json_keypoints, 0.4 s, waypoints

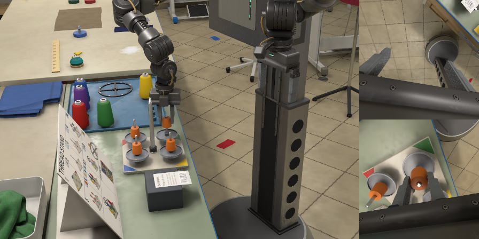R 420 -42 112, 0 0 -100, -79 61 0, 33. L 367 478 412, 0 0 -100, 0 -100 0, 110. Base. Camera 1231 1393 984, -46 -76 -47, -85 53 -3
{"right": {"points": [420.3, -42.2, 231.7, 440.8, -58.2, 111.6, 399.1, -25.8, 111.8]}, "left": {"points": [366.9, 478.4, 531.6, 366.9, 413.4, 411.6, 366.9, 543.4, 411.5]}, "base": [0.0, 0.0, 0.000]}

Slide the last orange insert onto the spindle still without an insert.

{"right": {"points": [419.6, -42.3, 204.4, 427.5, -48.4, 84.4, 411.7, -36.1, 84.4]}, "left": {"points": [365.9, 478.5, 531.6, 365.9, 413.5, 411.6, 365.9, 543.5, 411.5]}, "base": [0.0, 0.0, 0.001]}
